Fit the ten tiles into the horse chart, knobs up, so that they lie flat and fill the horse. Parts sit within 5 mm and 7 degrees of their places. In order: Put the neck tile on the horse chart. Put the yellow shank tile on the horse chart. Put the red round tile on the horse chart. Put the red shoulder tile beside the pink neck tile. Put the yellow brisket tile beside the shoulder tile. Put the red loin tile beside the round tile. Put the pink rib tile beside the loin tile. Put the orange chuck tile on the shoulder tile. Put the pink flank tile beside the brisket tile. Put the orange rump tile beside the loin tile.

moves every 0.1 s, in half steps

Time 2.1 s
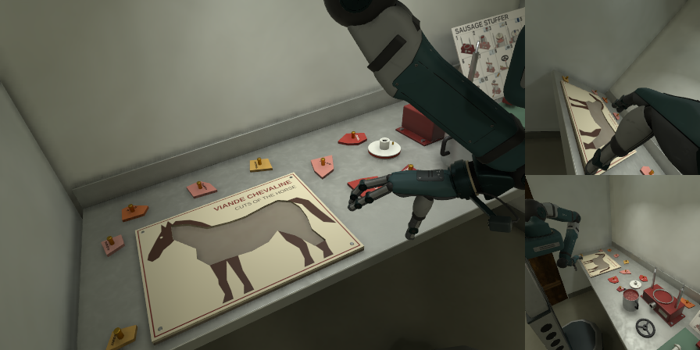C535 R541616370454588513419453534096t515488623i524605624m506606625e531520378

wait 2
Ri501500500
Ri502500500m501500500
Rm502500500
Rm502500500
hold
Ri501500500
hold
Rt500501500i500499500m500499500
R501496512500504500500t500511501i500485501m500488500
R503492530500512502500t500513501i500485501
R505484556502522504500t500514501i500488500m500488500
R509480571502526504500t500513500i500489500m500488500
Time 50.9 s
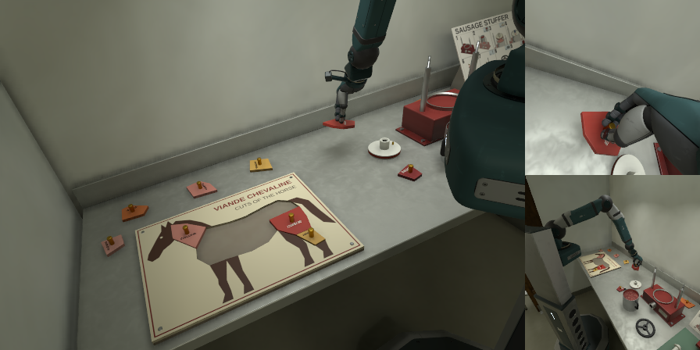C535 R544628500481596482506520598005t515535625i524554626m507556625e567496438

R415478410467532513500t501504499
R415484408467532511500
R413488408467532507500
R413492408468530503500
R411494406470530499500
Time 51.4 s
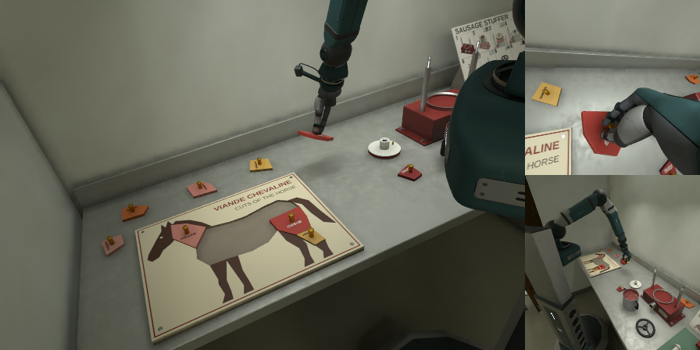C535 R522624476465587464529547584005t515535625i524554626m507556625e555489430

R410496404471528495500
R410498404473528491500
R409500406475526488500
R411502406476526484500
R411506406478526480500
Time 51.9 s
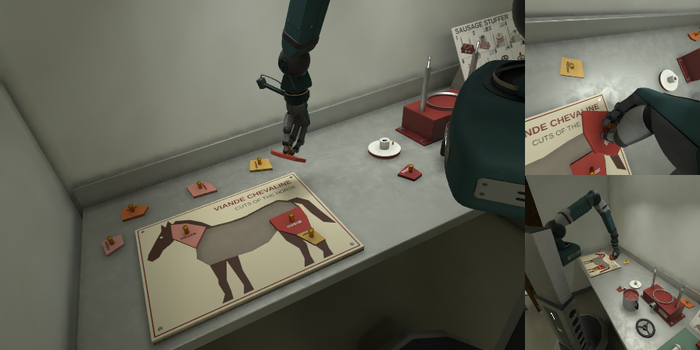C535 R500623451461580454552560561005t515535625i524554626m507556625e538489419

R413508406482524478500
R413512406486522475500
R413518408489522473500
R415526410493522473500
R417534413497520470500
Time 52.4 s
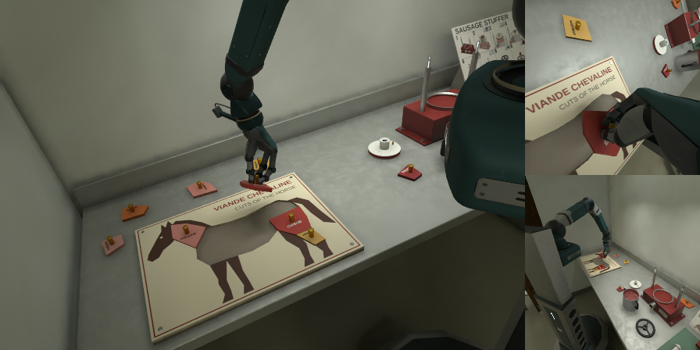C535 R477627426470582452575552541005t515535625i524554626m507556625e520500406

R429548424500516474500
R440562439502514478500
R460570460502510484500
R478570478501506492500
R493556493500502498500
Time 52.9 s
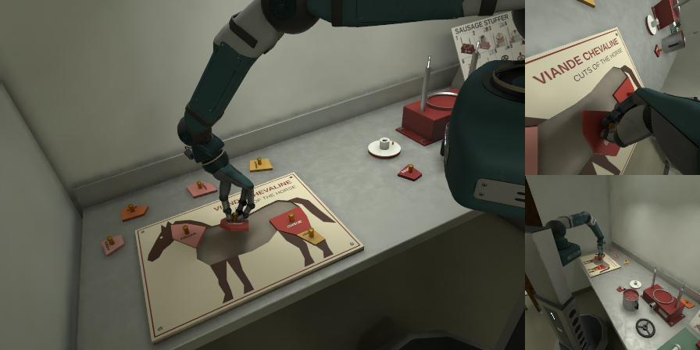C535 R463643411480587455588536532005t515535625i524554626m507556625e509525396

R498540498500500500500
R497528494500498500500
R495522486
R493520485500496502500
R495518488
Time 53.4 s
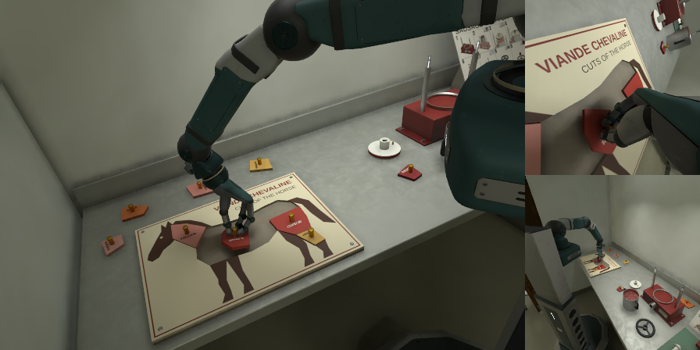C535 R462651409481587455587536533005t516534625i523552625m507556625e509533394

R498514496
R500506500
hold
hold
R500502502t499503499m500499500
R500498502t500501500m500500501
